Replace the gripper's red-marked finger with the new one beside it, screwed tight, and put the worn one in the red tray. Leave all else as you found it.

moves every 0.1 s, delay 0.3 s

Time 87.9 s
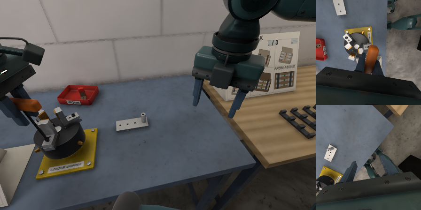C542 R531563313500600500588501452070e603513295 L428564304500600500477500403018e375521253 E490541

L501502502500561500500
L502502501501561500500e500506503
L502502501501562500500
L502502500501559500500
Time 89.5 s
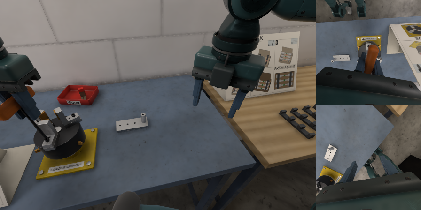C542 R531563313500600500588501452070e603514295 L429563305500600500400500495018e375525256 E490541

L499500498500440500500
L499500498500439500500
L499500498500439499500e500493495
L499500498499439499500
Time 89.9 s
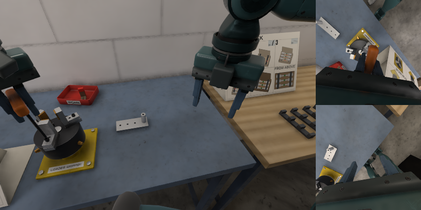C542 R531563313500600500588500452070e603513295 L429562305500600500439499420018e375522254 E490541

L500499498499439500500
L501500498499440500500e501493497
L501500499500439500500
L501500499500440500500
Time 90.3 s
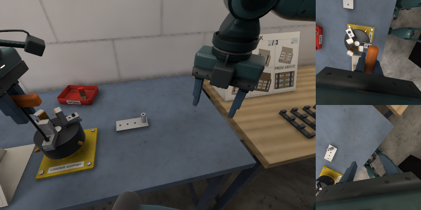C542 R531563313500600500588501452070e603513295 L428562304500600500512500401018e375520252 E490541

L502500499499439500500e501492497
L502500499499439499500
L502499499500439499500
L501500500500440500500e503491497
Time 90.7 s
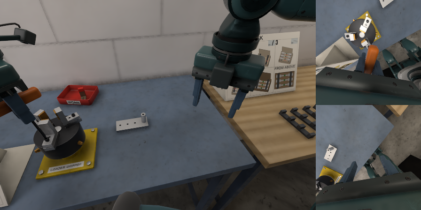C542 R531563313500600500588500452070e603513295 L429562304500600500584500445018e375517251 E490541

L501500501499439500500
L502499501499439500500
L502499501500440500500e503490498
L501500501500440500500
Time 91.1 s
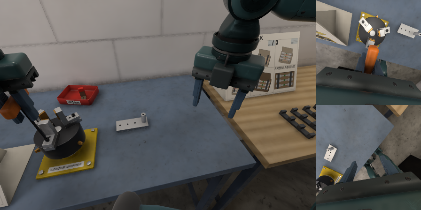C542 R531563313500600500588500452070e603513295 L429563303500600500592500540018e376514250 E490541

L500500501500440500500
L500501502500443500500e504491497
L500504501500464500500
L501507500500489500500
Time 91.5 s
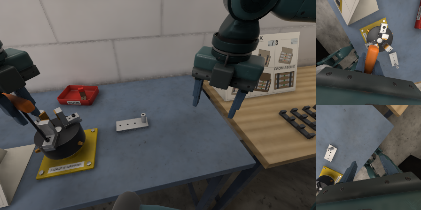C542 R531563313500600500588500452070e603513295 L430563304500600500528500596018e378510249 E490541

L500506499500522500500
L499503499500547500500
L499502498500559500500e496509501
L499502498500561500500
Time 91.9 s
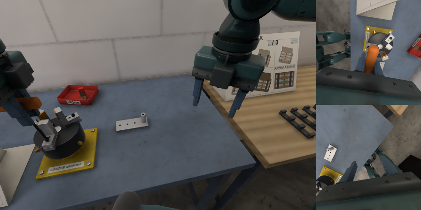C542 R531563313500600500588501452070e603513295 L430564304500600500490500599018e379508249 E490541

L498502499500562500500
L498502499500562500500e496510502
L498502499500563500500
L498502500501562501500e498507502
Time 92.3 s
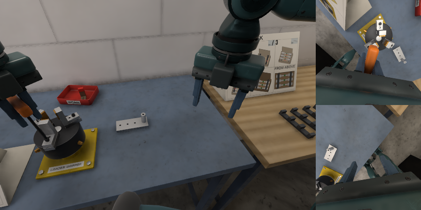C542 R531563313500600500588501452070e603513295 L430564303500600500566500575018e377511250 E490541

L498502500501562501500
L498502501500562500500
L498502501500563500500e498507502
L498502502500562500500
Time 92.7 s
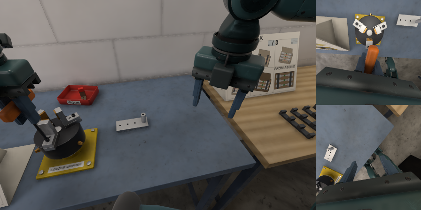C542 R531563313500600500588501452070e603513295 L429564303500600500600500497018e376515250 E490541

L499502502501561500500
L499502502501562500500e499507502
L500502502501562500500
L500502502501562500500
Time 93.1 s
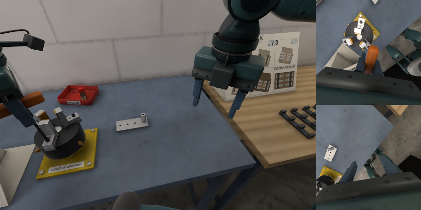C542 R531563313500600500588501452070e603513295 L428565304500600499561500421018e375518251 E490541

L500502502501563500500e500505503
L501502502500561500500
L501502502501562500500
L501502502501562500500e500507504
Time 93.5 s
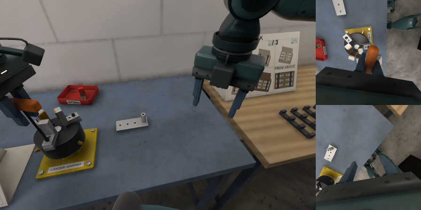C542 R531563313500600500588501452070e603513295 L428564304500600500477500403018e375521253 E490541

L501502501501562500500
L502502501501562500500e500503502
L502502501501563500500
L502502500500558500500
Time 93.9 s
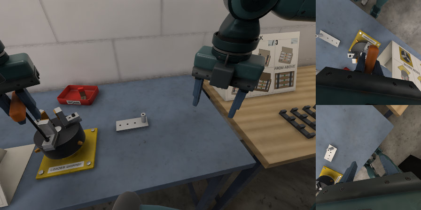C542 R531563313500600500588501452070e603513295 L429564305500600500410500456018e375523254 E490541

L501502500500537500500
L500502500500515500500
hold
hold
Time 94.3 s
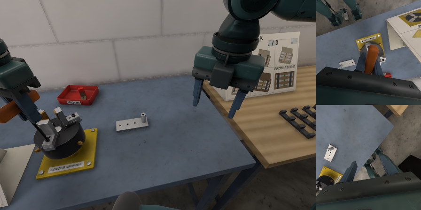C542 R531563313500600500588500452070e603513295 L430565305500600499407500536018e375525256 E490541

L500498500500499500500
L500494500500494500500
L499493501500474500500
L498496501500453500500e500492496
